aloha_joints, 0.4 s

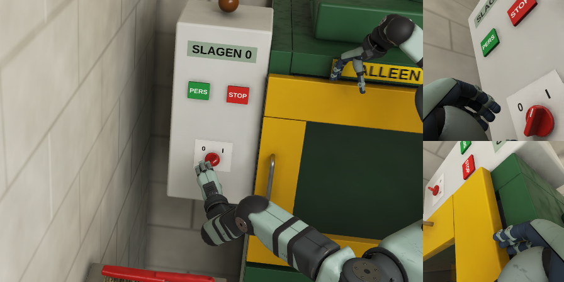R joints 163 10 40 56 77 -52 -55, 504 -205 1406, 0 0 -100, 100 0 0, 81, tips 13 -10 103, 18 89 104, 3 90 105, -11 90 102. L joints 99 4 13 60 -50 57 -24, 735 42 1099, 78 -58 -23, -43 -22 -88, 36, tips 13 -15 104, 17 -64 104, 3 -63 104, -10 -59 102. Torso joints 773. Camera -555 1201 2073, 67 -60 -45, -64 -77 8
[1.729, 0.062, 0.224, 1.055, -0.875, 0.995, -0.426, 0.44, 0.013, -0.015, 0.104, 0.017, -0.064, 0.104, 0.003, -0.063, 0.104, -0.010, -0.059, 0.102, 2.841, 0.183, 0.694, 0.972, 1.346, -0.908, -0.960, 1.00, 0.013, -0.010, 0.103, 0.018, 0.089, 0.104, 0.003, 0.090, 0.105, -0.011, 0.090, 0.102, 0.773]

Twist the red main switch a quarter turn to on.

[1.786, 0.086, 0.092, 1.206, -1.090, 1.079, -0.532, 0.84, 0.013, 0.004, 0.104, 0.018, -0.080, 0.105, 0.003, -0.080, 0.105, -0.010, -0.080, 0.102, 2.840, 0.184, 0.695, 0.974, 1.346, -0.905, -0.958, 1.00, 0.013, -0.010, 0.103, 0.018, 0.089, 0.104, 0.003, 0.090, 0.105, -0.011, 0.090, 0.102, 0.773]
